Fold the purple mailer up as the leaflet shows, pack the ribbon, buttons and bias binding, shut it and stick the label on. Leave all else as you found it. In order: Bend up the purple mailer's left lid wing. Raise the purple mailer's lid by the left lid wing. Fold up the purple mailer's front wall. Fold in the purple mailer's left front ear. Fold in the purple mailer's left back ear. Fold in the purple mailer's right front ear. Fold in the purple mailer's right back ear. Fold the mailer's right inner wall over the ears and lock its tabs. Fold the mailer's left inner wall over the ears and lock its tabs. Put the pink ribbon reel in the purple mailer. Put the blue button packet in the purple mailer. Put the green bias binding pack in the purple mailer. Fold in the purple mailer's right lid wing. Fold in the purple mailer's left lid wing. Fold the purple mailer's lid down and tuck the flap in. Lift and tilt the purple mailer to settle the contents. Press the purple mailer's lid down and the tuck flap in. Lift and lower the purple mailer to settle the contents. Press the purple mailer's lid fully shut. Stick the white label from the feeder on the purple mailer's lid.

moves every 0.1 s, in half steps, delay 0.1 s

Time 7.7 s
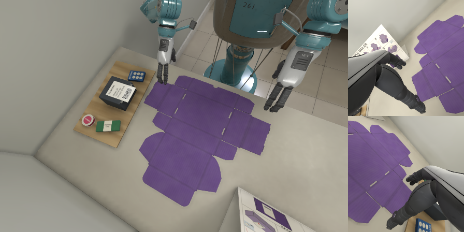C567 R481638359500600500464500407096t515488623i521606624m504606625e462626439 L564614315500600500536500593096t515512623i521394624m504394625e644586330

hold
R500492500 L500492500e496508502
R500478500e506482501 L500476502e489514507
R500460502e510468503 L502460504498500500500e485510513
R502450502e510458503 L502450502e482500516
R500448500e510456501 L500450500500500500500e480496518
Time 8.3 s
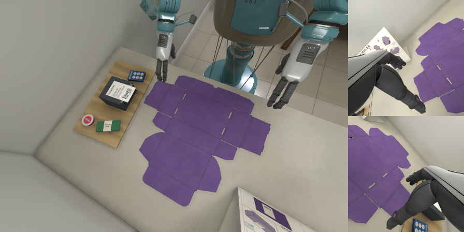C567 R481630359500600500464500407096t515488623i521606624m504606625e464620438 L564606315500600499536501593096t515512623i521394624m504394625e641587333

R500456498e510460503 L500456498e480496518
R500468500e511466507 L498468498e482498520
R500484500e509480507 L498486498e482512518
Le487518511
R500502498
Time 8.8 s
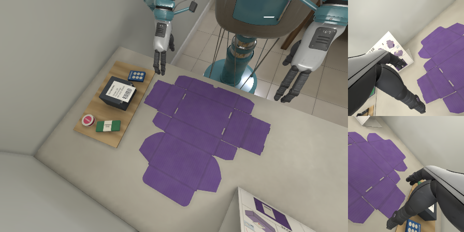C567 R481623359500600500464500407096t515488623i521606624m504606625e466612439 L564600315500600500536500593096t515512623i521394624m504394625e636588337

L500500500500500500500
hold
hold
L500498498 B505499498
B517497493
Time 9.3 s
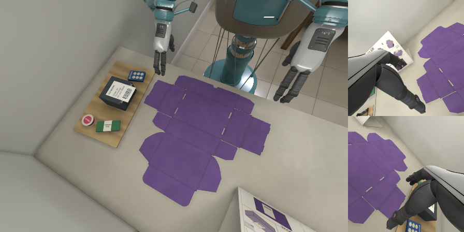C567 R481623359500600500464500407096t515488623i521606624m504606625e466612439 L564599314500600500536500593096t515512623i521394624m504394625e636589337

B531494486
B544492481
L496502498 B552490478
B553490478
B547491480
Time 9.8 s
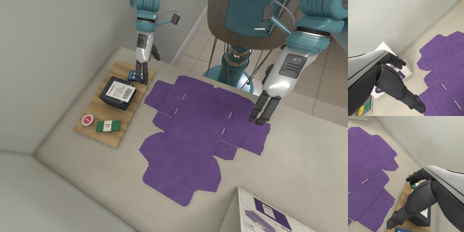C567 R461623346500600500457500410096t515488623i521606624m504606625e452612427 L541600296500600500543500590096t515512623i521394624m504394625e614589313

B537493484
B524495489
hold
hold
hold
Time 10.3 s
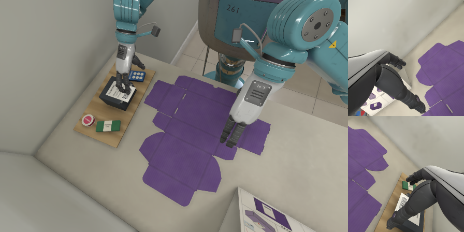C567 R451623341500600500454500411096t515488623i521606624m504606625e445612422 L529599288500600500546500589096t515512623i521394624m504394625e603588303

hold
hold
hold
hold
Lt501500500i500499500
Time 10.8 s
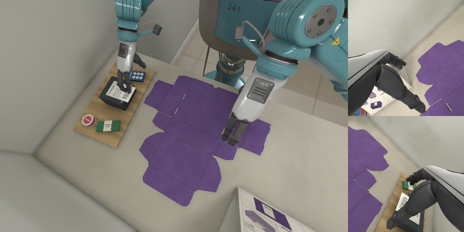C567 R452623341500600500454500411096t515488623i521606624m504606625e445612423 L530599288500600500546500589096t515512623i521394624m504394625e603588303

Lt520488503i501493497m500496500
Lt550458495i502483492m500486497
Lt559428477i504468479m500466488
Lt536410458i505470478m500465485
Lt497419454m500470482
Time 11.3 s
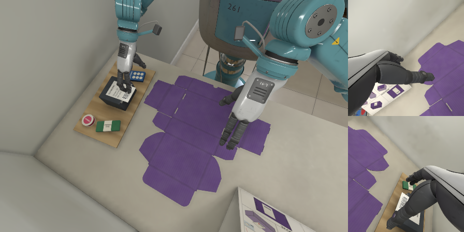C567 R452623341500600500454500411096t515488623i521606624m504606625e445612423 L530599288500600500546500589068t578449606i524369610m504364616e603588303

Lt479448469i502490490m500486489
Lt482477486m500492491
Lt491495499i501500500m500507506
Lt494507510i502511509m501557522
Lt488515516i503518513m501602498
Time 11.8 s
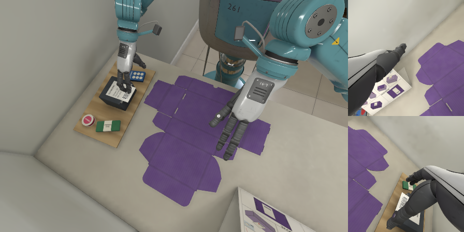C567 R452623341500600500454500411096t515488623i521606624m504606625e445612423 L529599288500600500546500589021t557400579i527365607m504363616e603588303

Lt480520516i502520513m501598456
Lt481517512i501514507m502557439
Lt486508502m501515461
Li500503500m500501488
Lt497503501i501499499m500500494
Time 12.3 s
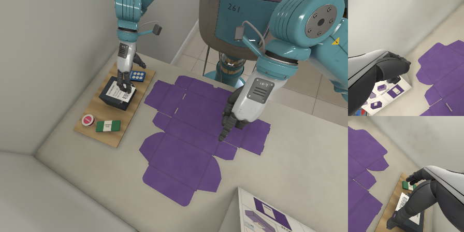C567 R452623341500600500454500411096t515488623i521606624m504606625e445612423 L529599288500600500546500589000t534419594i528391623m506461569e603588303

R505504492t500503501i500497501m500497500 L503508494500504500500t499503501m500499495
R522520462500496500500t500508501i500492501m500491500 L512534475498516498500t499502500i501498499e543500496
R541534432500492500500t500512501i500489501m500488500 L522562454498530496500i500497498e567508496
R548540418500490500500t500505501i500496501m500498500 L528576442499536494500
R548542418500490500500t500515502i500490501m500495500 L528578442498538496500
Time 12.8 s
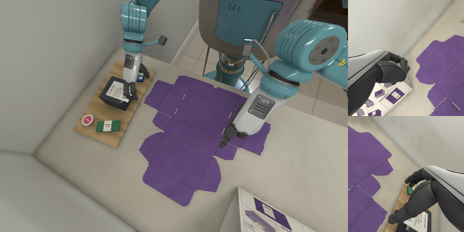C567 R459629329500600500458500409083t515498625i521596626m504597625e450616412 L533611280503600499561499579000t533422594i528393624m506460564e614591303

R548540420500492500500t500502500i500497500 L527574444498536496500e547534514
R548540420498492500500t500510501i500495500m500495500 L527574444496536496500
R548542418498490500500t501518499i500490500m500493500 L528574442496536496500
R548542418498490500500t500497499i500502499m500499500 L527576444497536494500
R548542418498492500500t500505500i500495500m500496500 L527576444497538494500
